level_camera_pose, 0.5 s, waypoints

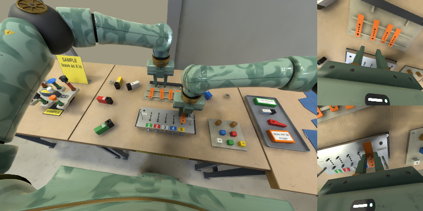R 114 419 248, 0 100 1, 99 0 -13, 21. L 8 370 389, 0 100 -1, 100 0 -6, 33. Base. Camera 496, 0 82 58, 100 0 0
R528605312500600501599500487021 L502593347500600499600500494033 B500500500

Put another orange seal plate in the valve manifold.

R528607312500600501599500487000 L506607357501600500600499496033
